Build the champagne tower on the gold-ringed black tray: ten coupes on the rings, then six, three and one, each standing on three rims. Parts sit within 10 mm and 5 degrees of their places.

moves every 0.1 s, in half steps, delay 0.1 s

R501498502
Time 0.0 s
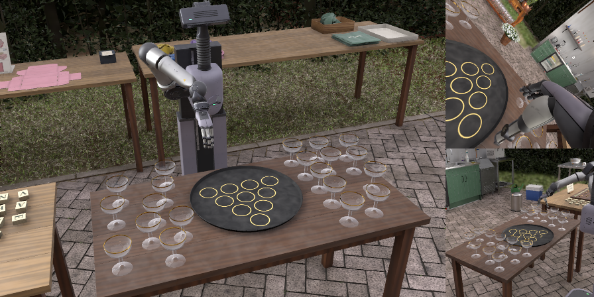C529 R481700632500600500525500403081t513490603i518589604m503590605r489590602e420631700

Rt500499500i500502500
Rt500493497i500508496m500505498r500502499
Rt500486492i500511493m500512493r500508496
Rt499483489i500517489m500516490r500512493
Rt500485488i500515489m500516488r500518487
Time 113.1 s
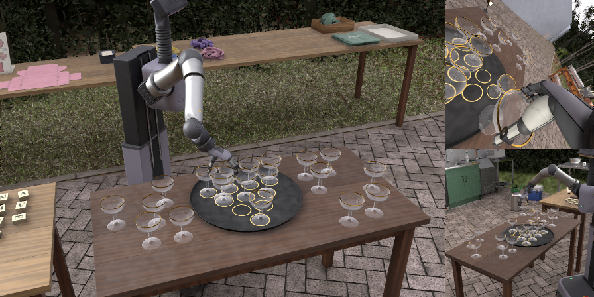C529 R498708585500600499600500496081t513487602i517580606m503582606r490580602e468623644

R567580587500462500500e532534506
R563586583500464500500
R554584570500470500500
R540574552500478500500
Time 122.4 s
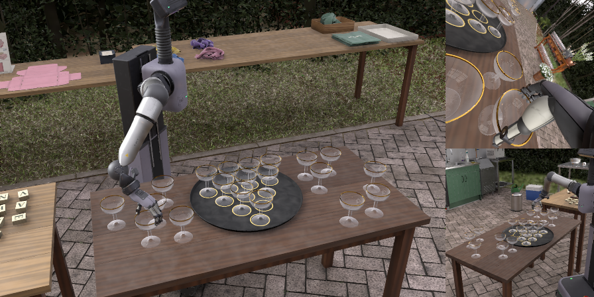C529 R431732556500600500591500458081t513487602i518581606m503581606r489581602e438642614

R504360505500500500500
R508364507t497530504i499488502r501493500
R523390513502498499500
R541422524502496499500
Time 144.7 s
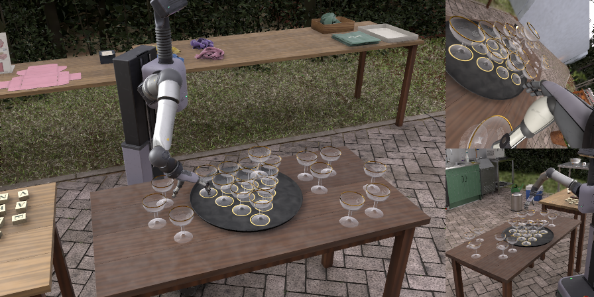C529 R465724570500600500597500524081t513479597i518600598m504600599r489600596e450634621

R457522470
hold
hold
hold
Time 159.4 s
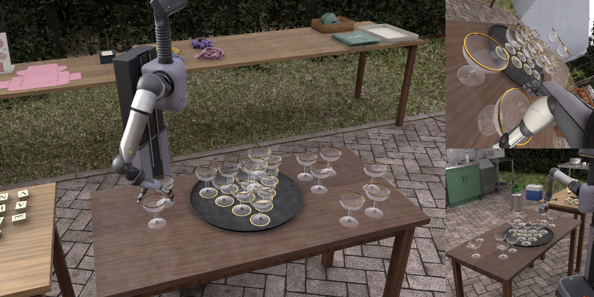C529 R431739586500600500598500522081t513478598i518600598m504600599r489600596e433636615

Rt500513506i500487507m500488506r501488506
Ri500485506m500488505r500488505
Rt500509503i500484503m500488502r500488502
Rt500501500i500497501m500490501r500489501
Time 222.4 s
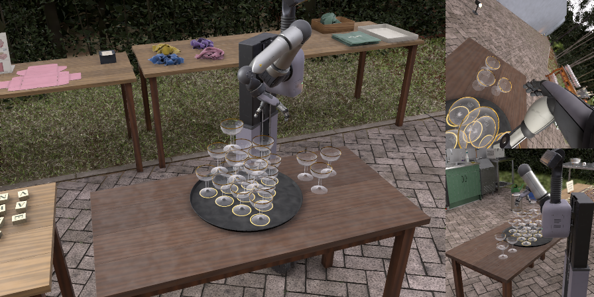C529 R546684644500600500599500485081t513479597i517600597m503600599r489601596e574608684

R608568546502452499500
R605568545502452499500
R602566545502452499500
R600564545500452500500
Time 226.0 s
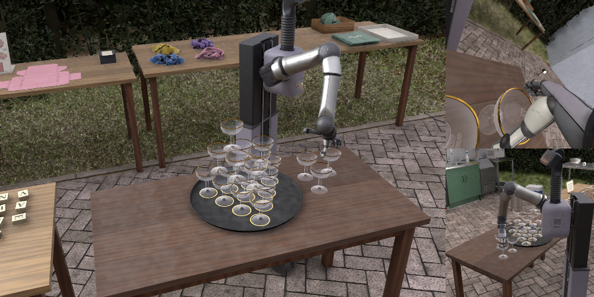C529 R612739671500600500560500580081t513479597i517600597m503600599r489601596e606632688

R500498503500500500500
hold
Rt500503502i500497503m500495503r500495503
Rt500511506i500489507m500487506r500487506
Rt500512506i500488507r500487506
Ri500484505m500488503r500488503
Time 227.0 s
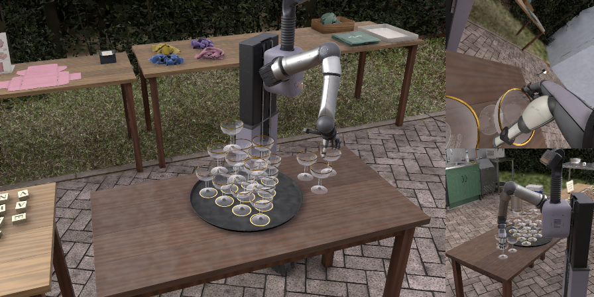C529 R612739671500600500560500580081t513484601i517584605m503582605r489580602e606632689

Rt500534505i500484503m500498501r501499500
Rt499533504i500482503m500493501r501495501
Rt499533503i499479501m500488499
Rt499533503i499478501
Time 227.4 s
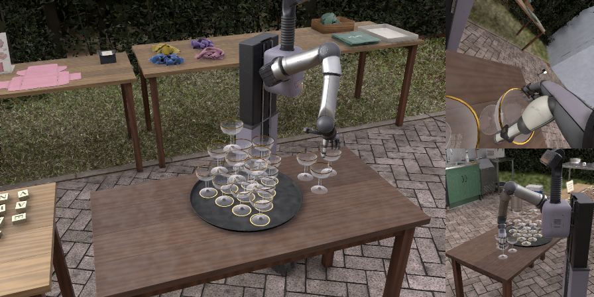C529 R612738671500600500560500580081t513490603i518585605m503585606r489583602e606632689

Rm500489500
Ri499482501
hold
hold
R500474500
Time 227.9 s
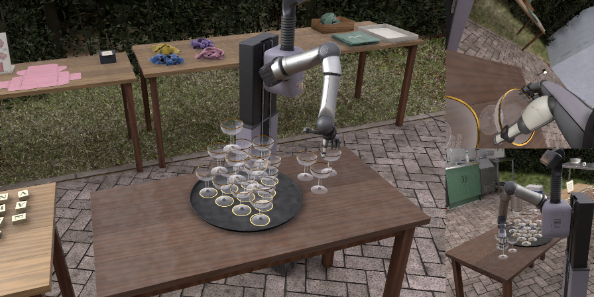C529 R612738671500600500560500580080t512489603i518581605m503583605r489582602e606632689

R500444500
R501402502e470428536
R500374503e454410545
R496362501500502500500e456414561
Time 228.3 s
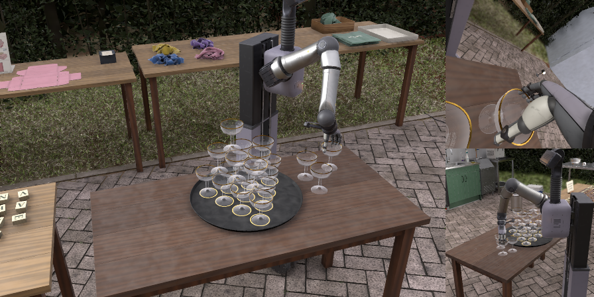C529 R612729671500600500560500580080t513489603i518581605m503583605r489582602e605627692

R489364496500504500500e463428566
R471382485500510500500
R448402469500516500500
R421422452501524502500
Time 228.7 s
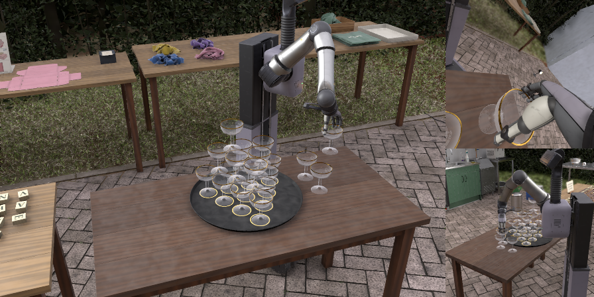C529 R608706669500600499563500577080t513489603i518581605m503583605r489582602e596612702

R401432437500530500500
R389438431500536500500
R385440429500538500500
R385440429501538502500
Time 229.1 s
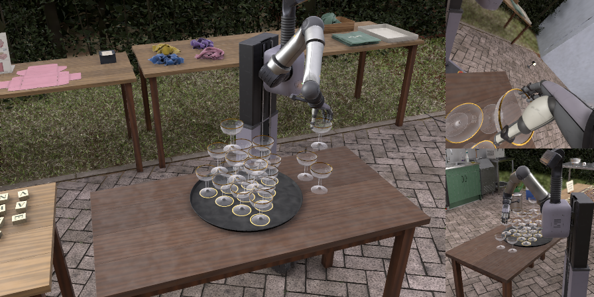C529 R591696658501600500577500564080t513489603i518581605m503583605r489582602e587607698

R385440429501538502500
R385440429500536500500
R385440429500534500500
R385440429498532501500
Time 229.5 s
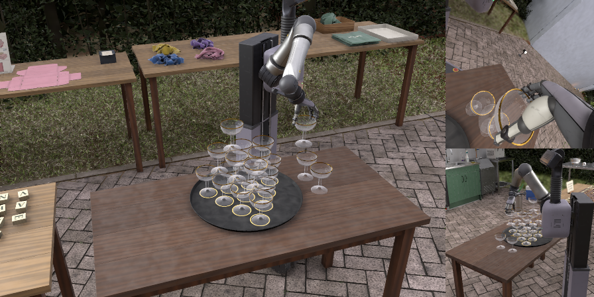C529 R573686646501600500588499547080t513489603i518581605m503583605r489582602e577606690

R382442429500530503500e429500454
R381448427500530503500e423508448
R380456426500526500500e417516445
R379464424500524500500e414526440
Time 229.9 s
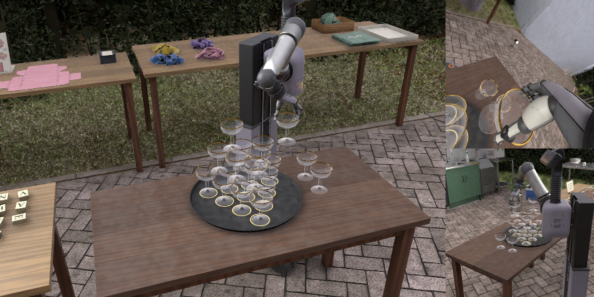C529 R553678633500600500595500532080t513489603i518581605m503583605r489582602e565606682

R379468424500522500500
R379472424498520501500
R381476427498516501500
R396490436498512501500
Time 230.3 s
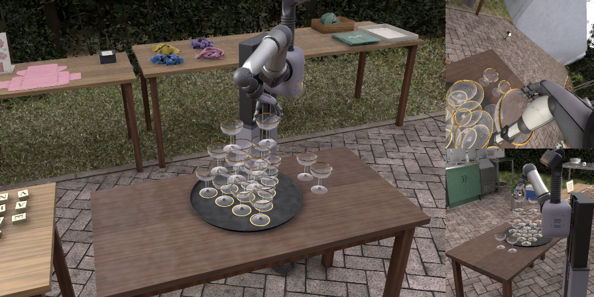C529 R533673621501600500598499521080t513489603i518581605m503583605r489582602e550613672

R415504449498508501500
R447508467
hold
R494500495
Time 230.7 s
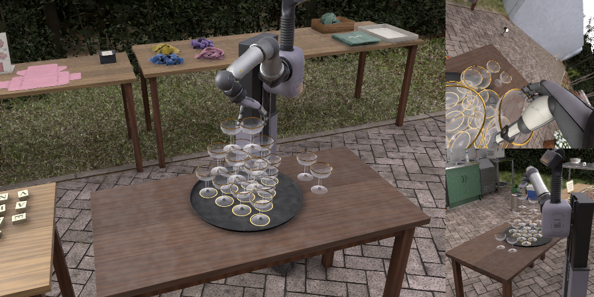C529 R522674614500600500599499517080t513489603i518581605m503583605r489582602e541620667

hold
R501498502
hold
R502506503498500501500
R502520506495500504500
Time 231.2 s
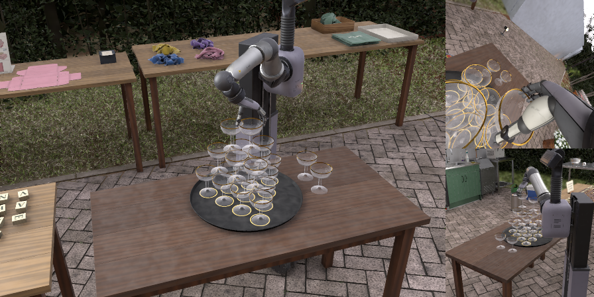C529 R522674613500600500599500517080t513489603i518581605m503583605r489582602e541620667

R504530505494500502500
R504532505
R502528503e496502498
R500522503e494504499
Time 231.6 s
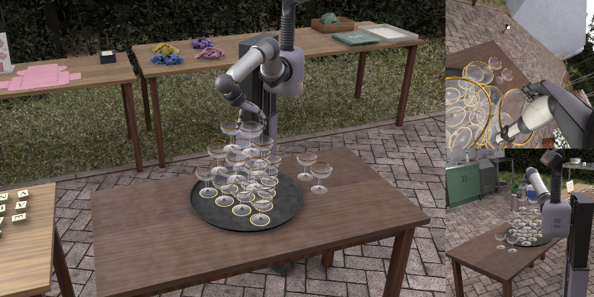C529 R522679614499600497599501517080t513489603i518581605m503583605r489582602e542620666

R500516503e494504499
R501510502
hold
hold
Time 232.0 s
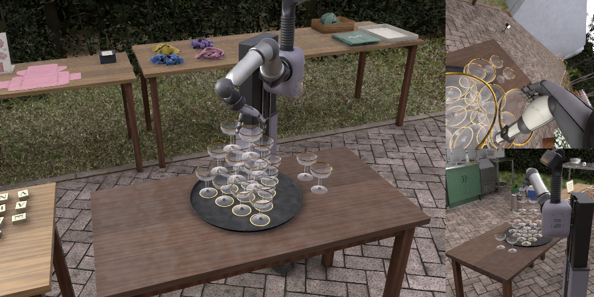C529 R522681614499600497599501517080t512489603i517581605m503583605r489582602e541621666

hold
R501502502t499517503i500491501m500495500r501497500
Rt501500500i500499500m500499500r500499500
Rt500498499i500501500m500502500r500502500
Rt500498498i500503500m500503500r500503500
Rt500496498i500501501m500504500r500505500
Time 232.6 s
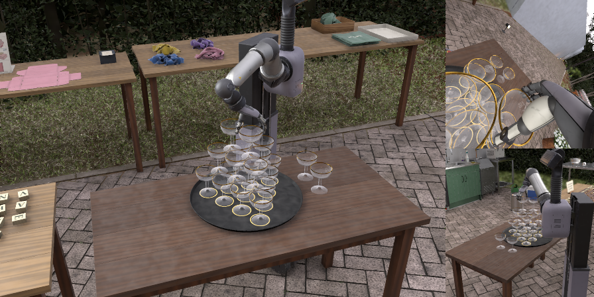C529 R522682614499600497599501517081t513486602i518582605m503584605r489582602e541621666

Rt500494497i500509498m500511497r500512497
R502498503t500489493i500518491m500514494r500513495
Rt498494496i500517490r501511495
Rt500499499i500509494r501507496
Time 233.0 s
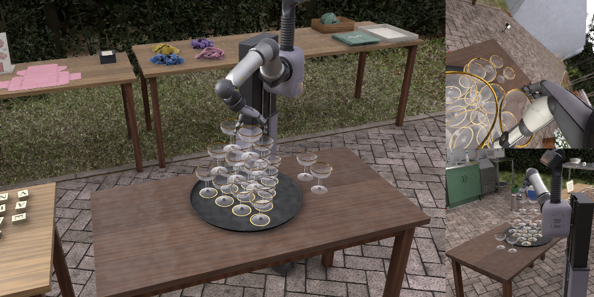C529 R522682614499600497599501517081t513477597i518596601m503596602r489595599e541621666

Rt500502501i500501499
Rr500502499
Rt501500500
R504482502
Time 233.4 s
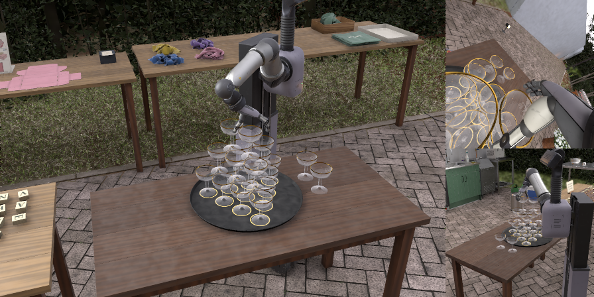C529 R522682614499600497599501517081t512478597i518600598m503600599r490600596e541621666

R511454504500502500500
R533438510502506499500
R564444521503510500500
R597462534503514500500
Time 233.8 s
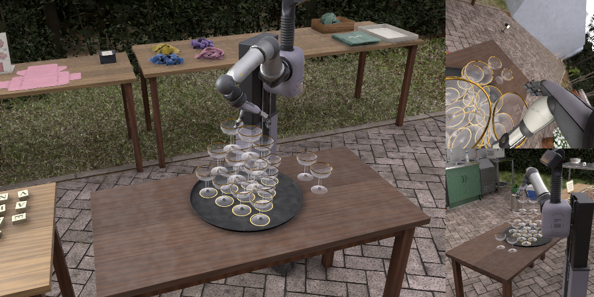C529 R525676614500600498599501515081t513478598i518600598m503600599r490600596e545617669

R622482540503516500500e589448550
R631500543502516499500
R632518545503516498500
R623544542503514498500
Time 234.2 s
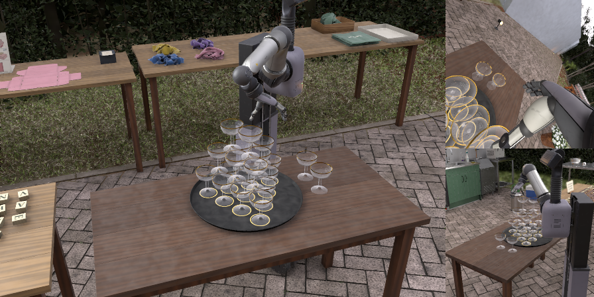C529 R544673620499600499600501507081t513478598i518600598m503600599r490600596e560609677

R612570538502512499500
R601592533502510499500
R594604531500508500500
R592608531500506500500
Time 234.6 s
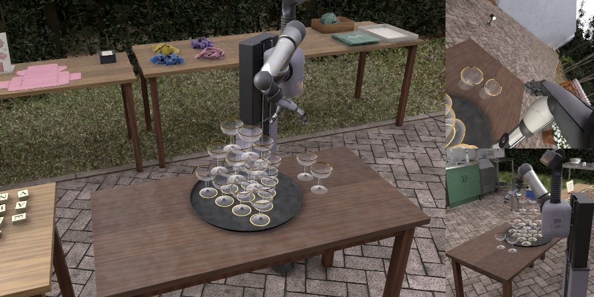C529 R562684626500600500600500500081t513478598i518600598m503600599r490600596e572609681

R590608532500506500500e543522497
R590608532500506500500e540524492
R590608532500508500500e537528489
R590610532
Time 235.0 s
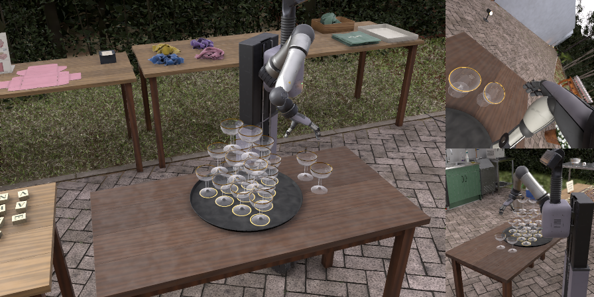C529 R577702631500600500600500496081t513478598i518600598m503600599r490600596e579613680

R590610532500506500500
R587604531500506500500
R580596529500506500500
R561574524500506500500
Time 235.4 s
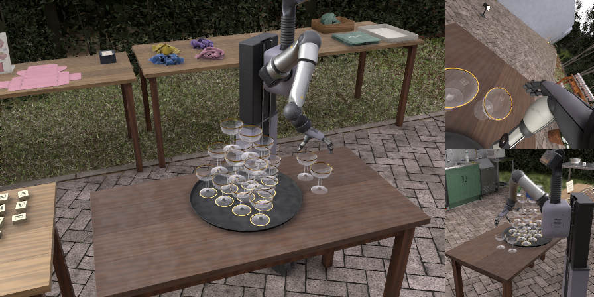C529 R591720635500600500600500493081t513478598i518600598m503600599r490600596e586620677

R537544515
R516518508
hold
hold
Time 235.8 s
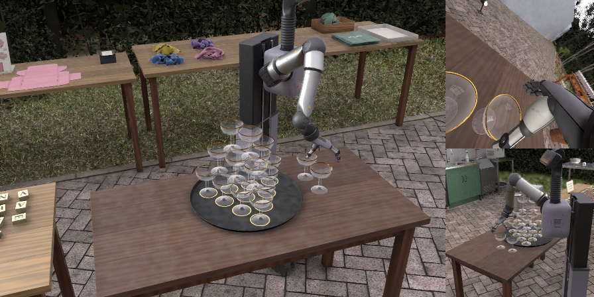C529 R597728637500600501600500491081t513478598i518600598m503600599r490600596e588623676

hold
R501510502
R501524502
R501540502
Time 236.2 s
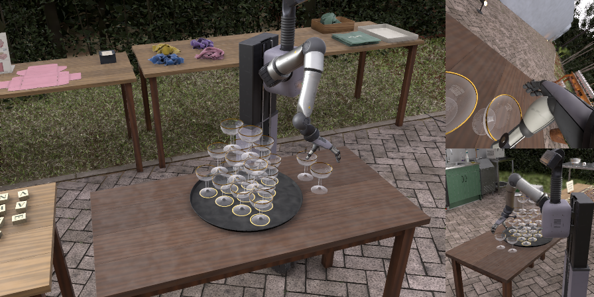C529 R597729637500600501600500491081t513478598i518600598m503600599r490600596e588624675

R501548502
R501546502
R498540501
R500524503
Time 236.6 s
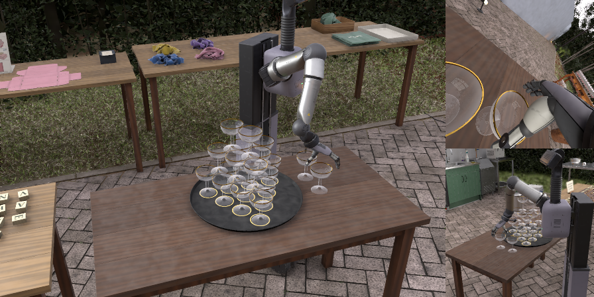C529 R597737637500600501600500491081t513478598i518600598m503600599r490600596e588630671

R498512501497500500500
hold
R500500503
hold
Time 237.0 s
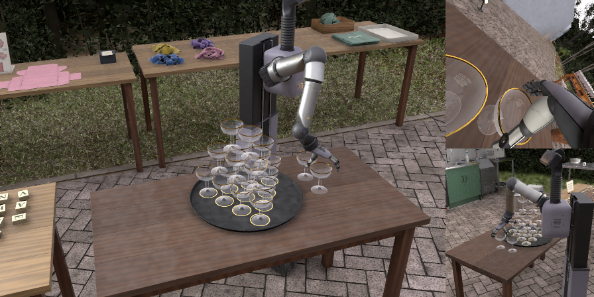C529 R597739637500600500600500491081t513478598i518600598m503600599r490600596e588631670

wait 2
Rt500503501i500496503m500495503r500496503
Rt500513506i500488507m500487506r500488506
Ri500488507r500488506
Ri500485504m500488503r500488504
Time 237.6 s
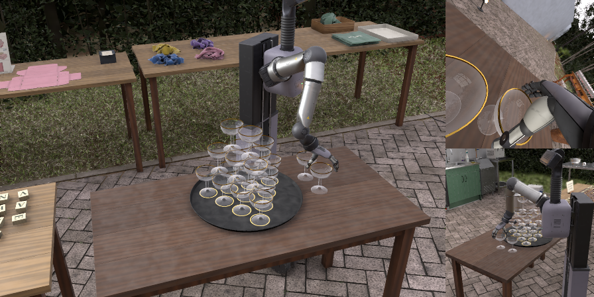C529 R597739637500600500600500491081t513486602i518591603m503590604r490591601e588631670

Rt500497498i500487502m500490501r500490501
Rt500492495i500502499m500487500r500488500
Rt500506502i500497501m500499500r500494500
Rt500523506i500491502m500501500
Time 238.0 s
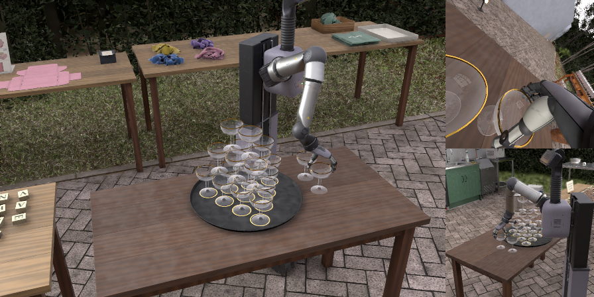C529 R597739637500600500600500491081t513483600i518585605m503580605r490580602e588631670

Rt500536507i500482503m500502501r500501500
Rt500535505i500484502m500496501r500495500
Rt500531503m500493500
Ri499482502
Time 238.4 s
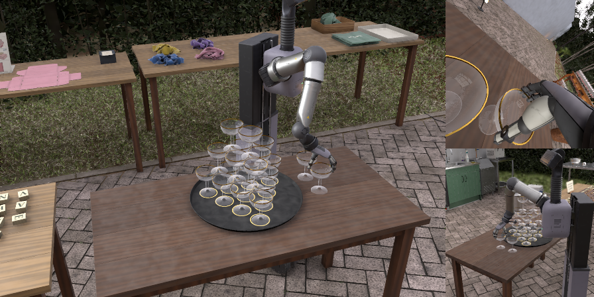C529 R597738637499600500600501491081t513490603i518583605m503584606r489582602e588631670

Rr501492501
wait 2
R501472502
R501442502
R501402502
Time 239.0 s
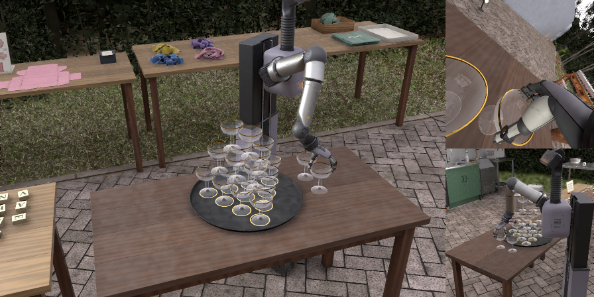C529 R597737637500600500600500491080t513489603i518582606m503583605r489582602e588628672

R500372503
R495358504
R487356503t498530503r501493501
R463370501502502499500
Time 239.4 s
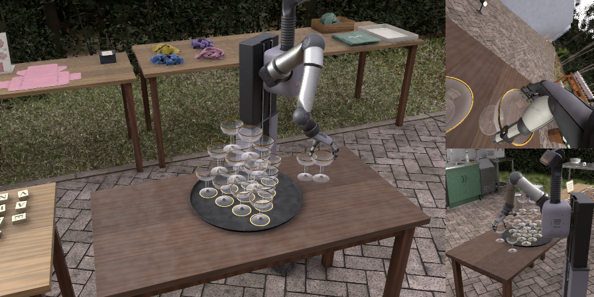C529 R597720637500600499600500491080t513489603i518582606m503583605r489582602e588618680

R436384501502504499500
R410396501500506500500
R393402502500508500500
R386406502501510502500
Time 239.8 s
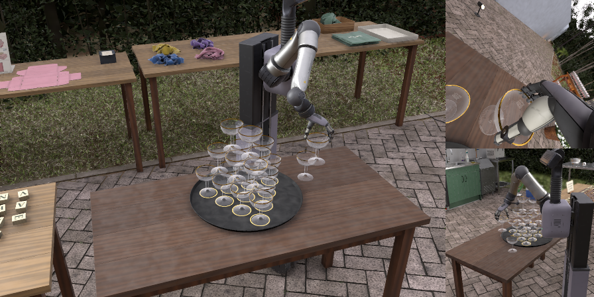C529 R587698637501600500599499489080t513490603i518582606m503583605r489582602e581607691

R381406503501510502500
R379410500501512502500e459478512
R374414501500512500500e464486500
R369428500500514500500e471498482
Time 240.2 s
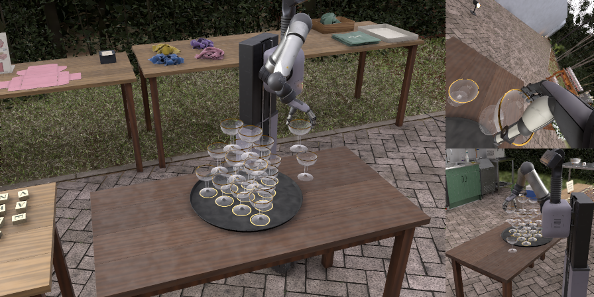C529 R567684637500600500598500483080t512490603i518582606m503583605r489582602e574603694

R364442501500516500500e467504467
R359454500501516502500
R360464499501516502500e443508455
R374482501500514503500e447516450
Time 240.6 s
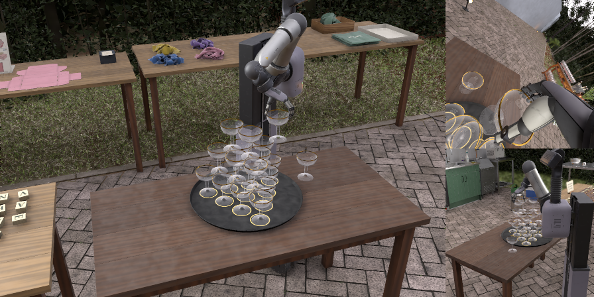C529 R545674636501600500597499474080t512490603i518582606m503583605r489582602e567603688

R398498502500510503500e453518455
R437506503t500530503i499484501r502494500e468514469
hold
R491500502
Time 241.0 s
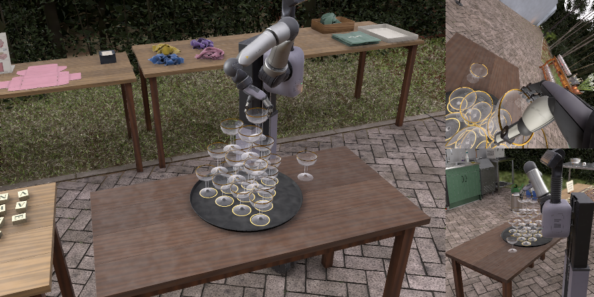C529 R530673636500600500595500469080t512490603i518582606m503583605r489582602e562605683

hold
Rr501493501
hold
hold
hold
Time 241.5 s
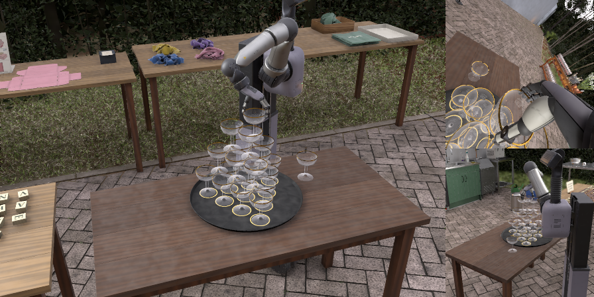C529 R528674636500600500595500469080t513490603i518581605m503584605r490582602e561606682

R504498502
hold
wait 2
R502512503498500501500
R504526505497500502500
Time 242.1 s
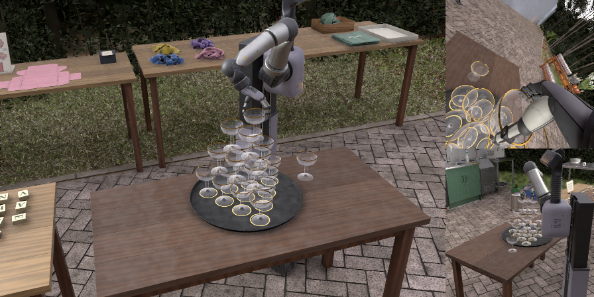C529 R529674636500600500595500469080t513490603i518581605m503584605r490582602e561606682

R504534505
R504532505497500502500
R502526503
R501520502
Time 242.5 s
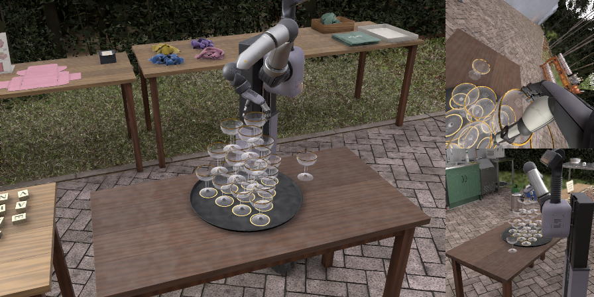C529 R529679637499600499595501469080t513490603i518581605m503584605r490582602e561606681

R501512502
R501506502
hold
hold
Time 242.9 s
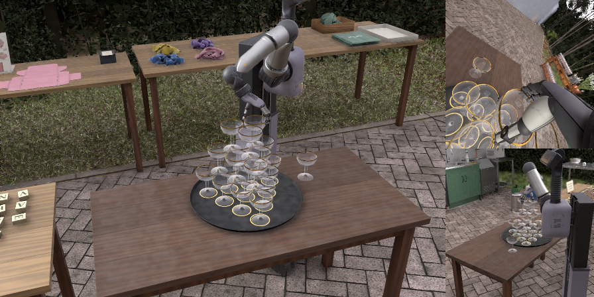C529 R529681637498600498595501469080t512490603i518581605m503584605r490582602e561607681

R501502502t500515503i499492501m500497500r500497500
Rt501500500i500500501m500500501r500500501
Rt500499500i500501500m500501500r500502500
Rt500498499i500502500m500503500r500503500
Rt500498499i500502500m500504500r500504500
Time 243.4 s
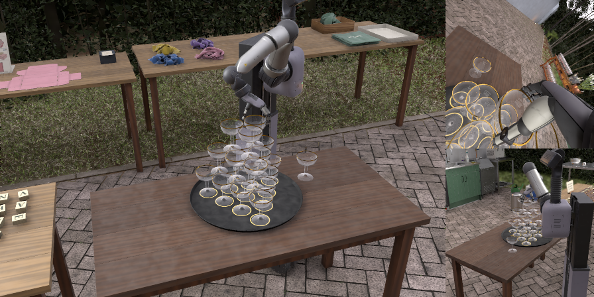C529 R529682637498600498595501469081t512486602i518585605m503585605r489584602e561607680

Rt500496498i500508497m500508498r500509498
Rt500490495i500514493m500513494r500514494
Rt498492496i500515491m500512494r500512494
Rt499496497i500513492r500508495
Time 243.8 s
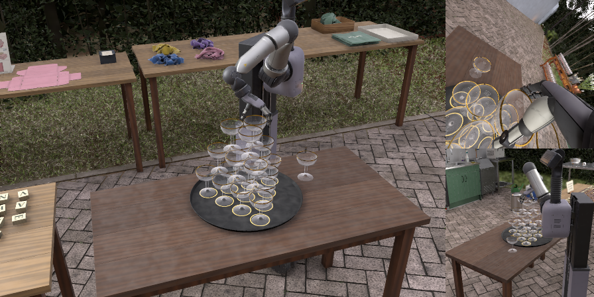C529 R529682637498600498595501469081t512479598i518596601m503597601r489597598e561607680

Rt500500499i500506495
Ri500501498
hold
Rt501500500i500499500
